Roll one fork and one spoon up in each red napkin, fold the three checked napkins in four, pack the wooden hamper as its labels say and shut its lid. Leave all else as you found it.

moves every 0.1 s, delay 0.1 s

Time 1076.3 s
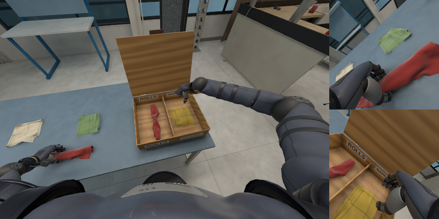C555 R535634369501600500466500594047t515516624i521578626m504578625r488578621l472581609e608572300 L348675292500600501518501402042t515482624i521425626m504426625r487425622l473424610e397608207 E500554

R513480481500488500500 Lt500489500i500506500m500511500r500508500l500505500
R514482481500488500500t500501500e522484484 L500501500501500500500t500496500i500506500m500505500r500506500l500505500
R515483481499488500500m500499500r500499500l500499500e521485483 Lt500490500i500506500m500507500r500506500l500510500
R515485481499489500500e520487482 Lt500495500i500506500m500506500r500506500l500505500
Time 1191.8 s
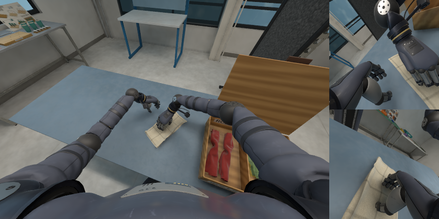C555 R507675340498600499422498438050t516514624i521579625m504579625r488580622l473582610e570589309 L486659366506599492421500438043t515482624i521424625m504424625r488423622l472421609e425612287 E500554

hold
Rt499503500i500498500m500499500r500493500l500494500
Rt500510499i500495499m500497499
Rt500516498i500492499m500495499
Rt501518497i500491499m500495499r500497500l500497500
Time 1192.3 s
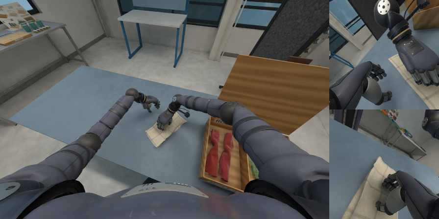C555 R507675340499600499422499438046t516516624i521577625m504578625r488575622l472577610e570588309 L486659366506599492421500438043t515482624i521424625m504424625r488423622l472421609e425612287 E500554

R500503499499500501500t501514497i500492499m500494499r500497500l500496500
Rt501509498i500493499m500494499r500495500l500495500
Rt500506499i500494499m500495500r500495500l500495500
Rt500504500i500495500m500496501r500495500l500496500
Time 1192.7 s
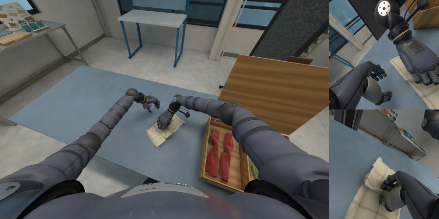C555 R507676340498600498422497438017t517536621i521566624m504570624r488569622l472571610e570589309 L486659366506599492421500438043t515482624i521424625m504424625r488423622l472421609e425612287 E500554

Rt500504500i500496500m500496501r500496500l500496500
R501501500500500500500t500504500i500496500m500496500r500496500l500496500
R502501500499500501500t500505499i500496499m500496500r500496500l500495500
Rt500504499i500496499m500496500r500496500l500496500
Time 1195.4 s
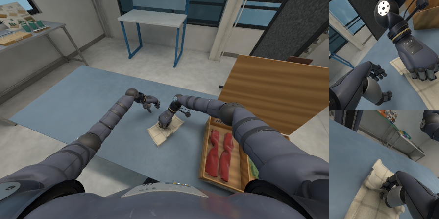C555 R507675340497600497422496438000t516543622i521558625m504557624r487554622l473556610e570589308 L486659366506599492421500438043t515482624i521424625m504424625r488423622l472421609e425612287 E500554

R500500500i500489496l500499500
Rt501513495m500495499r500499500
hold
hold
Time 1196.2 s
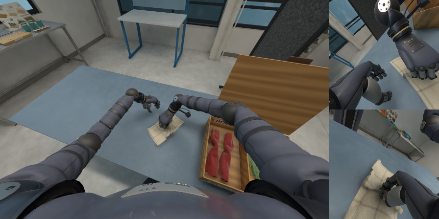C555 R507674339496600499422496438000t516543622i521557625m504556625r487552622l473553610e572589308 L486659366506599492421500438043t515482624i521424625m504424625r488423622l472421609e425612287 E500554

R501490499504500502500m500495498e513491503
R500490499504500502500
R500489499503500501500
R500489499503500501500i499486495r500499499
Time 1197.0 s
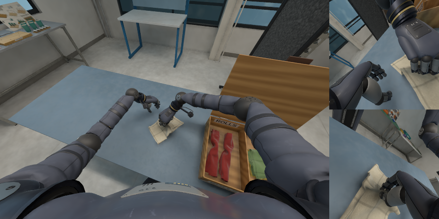C555 R507665339492599509422499438000t517543623i521558626m504555624r487550621l472553610e582582309 L486659366506599492421500438043t515482624i521424625m504424625r488423622l472421609e425612287 E500554

Rm501495498
R500499500
hold
hold
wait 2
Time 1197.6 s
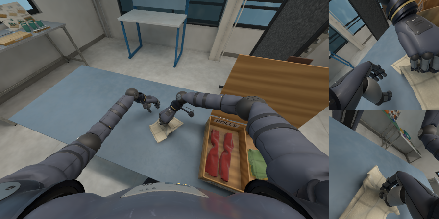C555 R507664339491599510422499438000t517543623i521558626m504555625r487550621l472552610e584581309 L486659366506599492421500438043t515482624i521424625m504424625r488423622l472421609e425612287 E500554

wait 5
R500497500
R500493500
R500490500
R500488499
R501487499
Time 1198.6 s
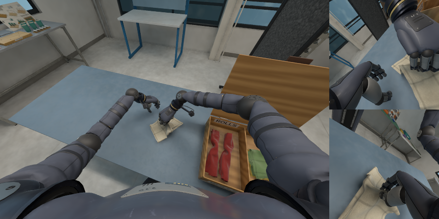C555 R507661339491599510422499438000t517543623i521558626m504555625r487550621l472552610e585580309 L486659366506599492421500438043t515482624i521424625m504424625r488423622l472421609e425612287 E500554

R501487499e505489503
R500487499
R500486500
R500487500
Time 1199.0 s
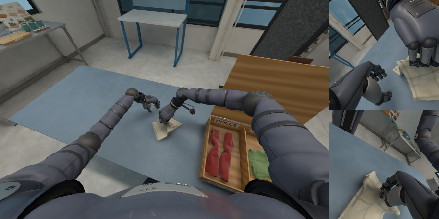C555 R507655339491599510422500438000t517543623i521558626m504555625r487550621l472552610e587576310 L486659366506599492421500438043t515482624i521424625m504424625r488423622l472421609e425612287 E500554

R501488500
R501490499
R500492500
R500495500
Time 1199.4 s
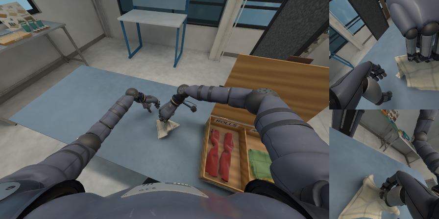C555 R508651339491599510422499438000t517543623i521558626m504555625r487550621l472552610e589573310 L486659366506599492421500438043t515482624i521424625m504424625r488423622l472421609e425612287 E500554

R500498500
hold
hold
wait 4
R500496500
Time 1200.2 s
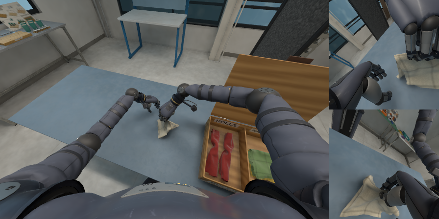C555 R508649339491599510422499438000t517543623i521558626m504555625r487550621l472552610e589573310 L486659366506599492421500438043t515482624i521424625m504424625r488423622l472421609e425612287 E500554

R501492501500500499500
R502489502
R503487502499500499500
R503485502498500499500
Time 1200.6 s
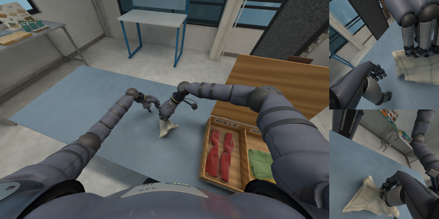C555 R508646339492599510422500438000t517543623i521558626m504555625r487550621l472552610e589571311 L486659366506599492421500438043t515482624i521424625m504424625r488423622l472421609e425612287 E500554

R502485503498500499500
R502485502498500499500e499490503
R502484503499500499500e501488502
R503485502499500498500e502489501
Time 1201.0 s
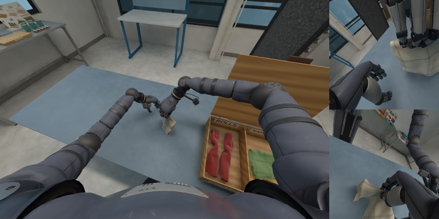C555 R509639341493600507422499438000t517543623i521558626m504555625r487550621l472552610e590568311 L486659366506599492421500438043t515482624i521424625m504424625r488423622l472421609e425612287 E500554

R503487502e500492502
R502488502498500499500
R501491501
R500495501
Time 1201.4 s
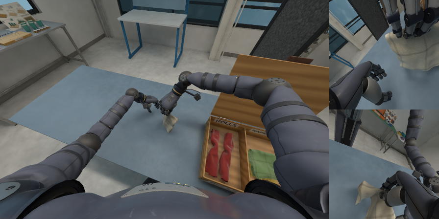C555 R510634341495600506422500438000t517543623i521558626m504555625r487550621l472552610e590564312 L486659366506599492421500438043t515482624i521424625m504424625r488423622l472421609e425612287 E500554

hold
hold
hold
hold
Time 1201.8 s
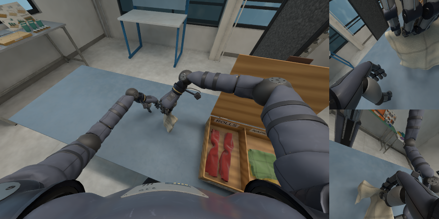C555 R510633341495600505422500438000t517543623i521558626m504555625r487550621l472552610e590563312 L486659366506599492421500438043t515482624i521424625m504424625r488423622l472421609e425612287 E500554

hold
hold
hold
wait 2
R500499500
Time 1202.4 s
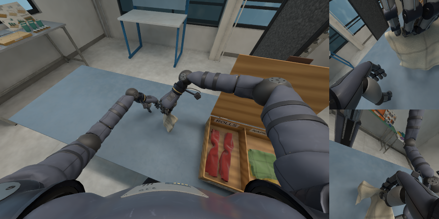C555 R510633341495600505422500438000t517543623i521558626m504555625r487550621l472552610e590563312 L486659366506599492421500438043t515482624i521424625m504424625r488423622l472421609e425612287 E500554

hold
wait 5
R500504499501500498500 L497499502
R499508499501500497500 L494499504
R497510498501500496500 L491499505
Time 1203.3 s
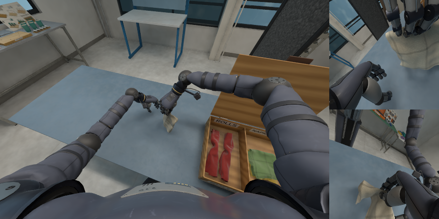C555 R510634341497600506422501438000t517543623i521558626m504555625r487550621l472552610e590563312 L485659366506599492421500438043t515482624i521424625m504424625r488423622l472421609e425612287 E500554

R496511498501501495500 L490498505
R496512497501501494500 L490498505
R496513497502500494500 L489498505
R495514496502500494500 L488499504
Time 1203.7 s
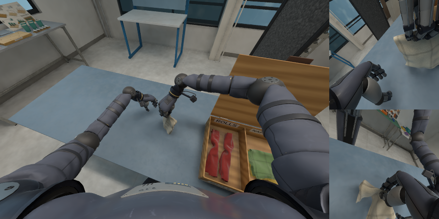C555 R509639340505600507422508438000t517543623i521557626m504555625r487550621l472552610e586564314 L481658369507599492421500438043t515482624i521424625m504424625r488423622l472421609e424611288 E500554

R494514495502500494500e487498504 L488499504
R492513494503500494500 L489499504
R490513493504500494500 L489499503
R488514490505500494500 L488499501
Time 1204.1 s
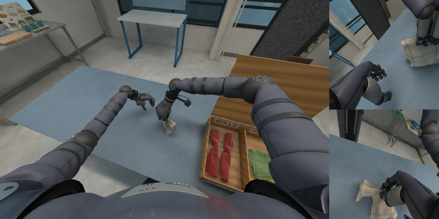C555 R507644339513599510423516439000t517543623i521557626m504555625r487550621l472552610e581564315 L477658370506599492421500438043t515482624i521424625m504424625r488423622l472421609e422610289 E500554

R487514489505500494500 L488499499
R486514488505500494500 L488500496
R485514487505500494500 L489500494
R485514487505500494500 L490500493
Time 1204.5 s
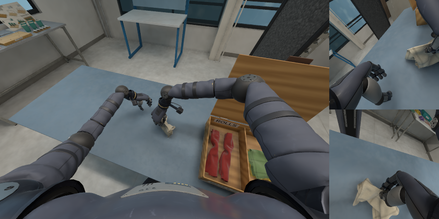C555 R501651334523596518425529441000t517543623i521557626m504554625r487550621l472552610e573564317 L471658370506599492421500438043t515482624i521424625m504424625r488423622l472421609e419609288 E500554

R486514488505500495500e478500502 L490500493
R486515488504500496500e478501501 L491500493
R486515489504500496500 L494500494
R486516489504500496500e478510499 L496501496
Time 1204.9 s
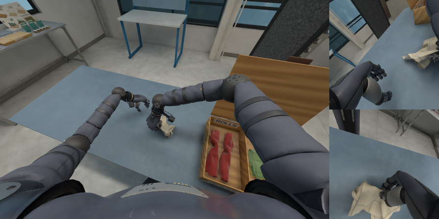C555 R495658329530592524428538443000t517543623i521557626m504554625r487550621l472552610e564564318 L467658367506599492421500438043t515482624i521424625m504424625r488423622l472421609e416610285 E500554

R486515489503500496500e482515497 L499500499
R487513489503500496500e483514496
R487511489503500497500e485515495
R487511489502500498500e488518494
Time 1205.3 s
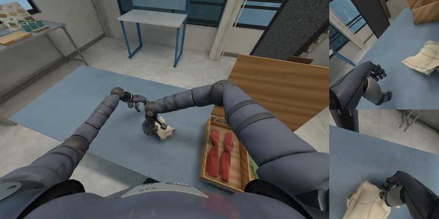C555 R490664325536589528430546445000t517543623i521557626m504554625r487550621l472552610e555569317 L466658366506599492421500438043t515482624i521424625m504424625r488423622l472421609e415610284 E500554

R487510488502500499500e490518494
R487508489501500499500e491519493
R488508491501499499500e492519492
R489507491e492516493
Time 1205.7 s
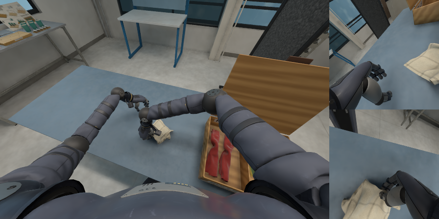C555 R485667321538588530431548446000t517543623i521557626m504554625r487550621l472552610e551577314 L466658366506599492421500438043t515482624i521424625m504424625r488423622l472421609e415610284 E500554

R490506491501500499500e492512494
R491504492e492511494
R492504493e492509495
R495502496501500500500e496505497
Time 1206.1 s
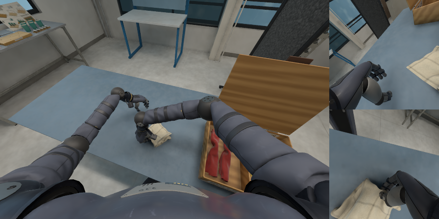C555 R480670317539587531432549446000t517543623i521557626m504554625r487550621l472552610e547583311 L466658366506599492421500438043t515482624i521424625m504424625r488423622l472421609e415610284 E500554

hold
hold
hold
hold
R503493503498500502500t501518492i500485495m500495498e509502501 L496496497t500501500i500499500r500499500
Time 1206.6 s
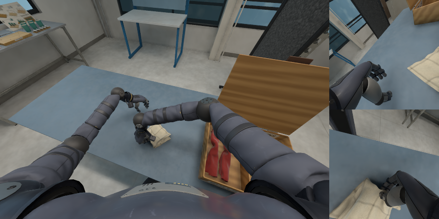C555 R479670316539587531432550446000t517543623i521557626m504554625r487550621l472552610e546584310 L466658366506599492421500438043t515482624i521424625m504424625r488423622l472421609e415610284 E500554

R506485506497500503500t501519491i499485494e518505501 L492493494t500502500m500499500l500499500
R509481507496500504500t501520491m500494498e523507500 L490491493i500499500
R509480507496500505500i499484494r500499500e523506499 L490490492501500501500t500502500i500498500m500498500r500498500l500498500
R510479507496500505500 L488489490m500498500l500498500
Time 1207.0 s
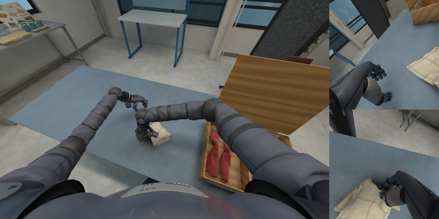C555 R480666318536589529430546445000t517543623i520557626m504554624r487550621l472552610e553586311 L464656365506599492421500438045t515483624i521423625m504423625r488423622l472421609e412610282 E500554

R510478507496501505500t501520491l500499500 L486489489501500501500t500502500i500498500m500498500r500498500l500498500
R511477508495503506500t501520491m501495498r500499500 L486488489
R512476508495505507500i498483493l500499500 L487488488t500503500i500498500m500498500r500498500l500498500
R513475509495506507500 L487487487501500501500t500502500i500498500l500498500
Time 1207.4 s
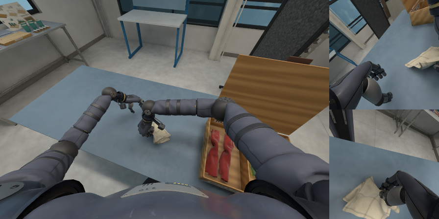C555 R485656321528594522426535443000t517544623i522557626m504552624r487549621l472551610e563585311 L458651360505600494421500438049t515485624i521421625m504421625r488421622l472419609e406609278 E500554

R514474509495507507500l500499500 L488487485t500502500i500498500m500498500r500498500l500498500
R515474508495507508500 L489488483501500501500
R515474507495507508500 L490488482t500502500i500498500m500498500r500498500l500498500
R515476506495507508500 L491488481500498501500
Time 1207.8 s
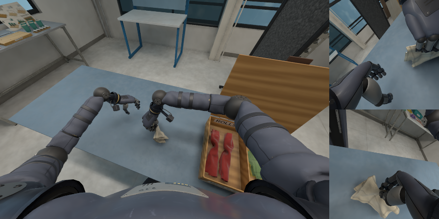C555 R490645324518597513417522449000t518544623i523557626m504552625r487549621l472551610e575582311 L453645354504600496422500438054t515488624i521419625m504419625r487419622l472416609e399607272 E500554

R514477506495508508500 L492489479500496501500i500498500r500498500
R514480505496510506500 L493489478500494501500m500499500
R513481504498512503500 L494489478500494501500t500502500i500499500m500498500l500499500
R512482503499514502500e521490496 L493490478501494500500r500499500
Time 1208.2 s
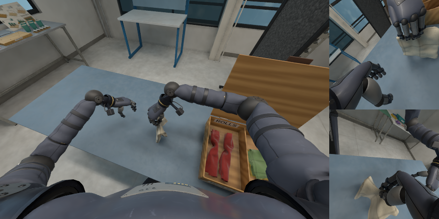C555 R496635327508600505409509459000t518544623i523557626m504552625r487549621l472550610e586581308 L449640345503600496425500434057t515489624i521417625m504417625r487417622l472415609e392605264 E500554

R511482503499514502500 L492490478501493500500i500499500r500499500l500499500
R511483502499514502500 L492490477500493501500
R512483502500514502500 L493491477500494501500t500501500i500499500m500499500r500499500l500499500
R512484502500514502500 L494492477500494501500
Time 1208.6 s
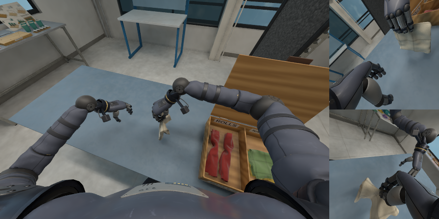C555 R501629328506600502403506475000t518544623i523557626m504552625r487549621l472550610e595578306 L446636337503600498431500427059t515490624i521416625m504416625r487416622l472413609e386602254 E500554

R512486502499514502500m500495497 L494492477500494500500i500499500r500499500
R511487501499514503500 L493492477500494500500
R510488500500515503500 L492493477500494501500t500501500i500499500m500499500r500499500l501499500
R511489500500515502500 L493494478500495501500e491489479
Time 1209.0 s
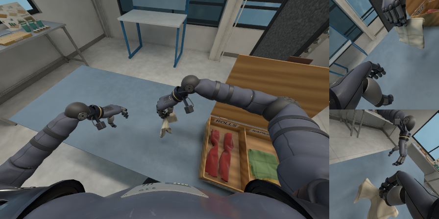C555 R506621328502600500400502499000t518544623i523557626m504551624r487549621l472550610e603575302 L443632326502600499439500421061t515491624i521415625m504415625r487415622l472413609e380597245 E500554

R511490500500514502500 L493494479500495501500e493490479
R511491500500514501500 L494495480500495501500
R510491499500515500500 L494496481500495501500
R510491499500515500500 L494496482500496500500
